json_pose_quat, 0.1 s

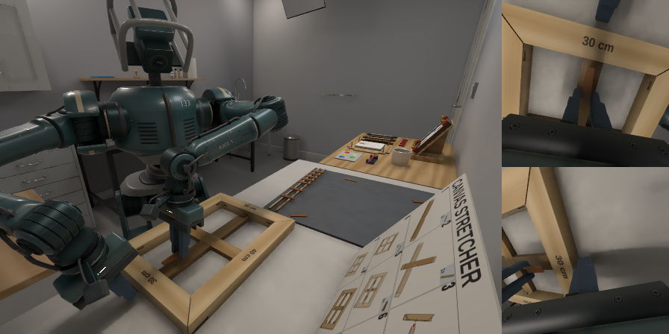R 461 -206 30, -12 34 -93, 31 -88 -36, 0. L 417 -87 47, 3 -10 -99, -94 -34 0, 18. Base. Camera 879 -200 422, -77 53 -35, 56 83 0
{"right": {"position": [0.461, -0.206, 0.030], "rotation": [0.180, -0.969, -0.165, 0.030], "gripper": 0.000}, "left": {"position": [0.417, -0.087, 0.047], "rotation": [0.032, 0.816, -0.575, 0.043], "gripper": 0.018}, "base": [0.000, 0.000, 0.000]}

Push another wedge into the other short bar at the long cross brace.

{"right": {"position": [0.460, -0.206, 0.030], "rotation": [0.179, -0.969, -0.166, 0.030]}, "left": {"position": [0.417, -0.087, 0.034], "rotation": [0.033, 0.814, -0.578, 0.045], "gripper": 0.000}}
